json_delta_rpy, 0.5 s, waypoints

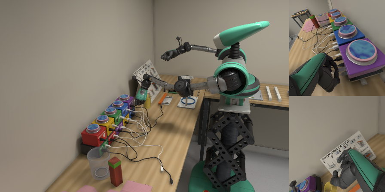R 547 -242 363, 51 72 -47, 76 -63 -16, 16, tips 17 25 107, 17 69 108, 7 44 74, -10 40 66, -21 39 60. L 653 117 105, 35 -11 -93, 11 -98 16, 0, tips 14 -38 107, 19 -53 109, 7 -46 62, -10 -43 56, -22 -42 51. Base. Camera 50 1494 895, 33 -84 -43, -94 -34 -4

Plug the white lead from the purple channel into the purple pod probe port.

{"right": {"position": {"x": 4.4, "y": -0.5, "z": -1.7}, "rotation": {"roll": 0.0, "pitch": 0.2, "yaw": 0.0}, "thumb": {"thumb_x": -0.1, "thumb_y": -0.2, "thumb_z": 0.0}, "middle": {"middle_x": 0.0, "middle_y": 0.0, "middle_z": 0.1}, "ring": {"ring_x": 0.0, "ring_y": 0.0, "ring_z": 0.1}, "little": {"little_x": 0.2, "little_y": 0.0, "little_z": 0.1}}, "left": {"position": {"x": -2.2, "y": 0.7, "z": 0.3}, "rotation": {"roll": 0.0, "pitch": -0.4, "yaw": -0.2}, "thumb": {"thumb_x": 4.7, "thumb_y": -14.3, "thumb_z": -8.1}, "index": {"index_x": 3.2, "index_y": 13.9, "index_z": -9.6}, "middle": {"middle_x": 0.0, "middle_y": 0.5, "middle_z": 0.5}, "ring": {"ring_x": -0.4, "ring_y": 0.7, "ring_z": -0.1}, "little": {"little_x": 0.3, "little_y": 0.0, "little_z": -0.1}}, "base": {"forward": 0.3, "left": -0.1, "turn_left": 0.0}}
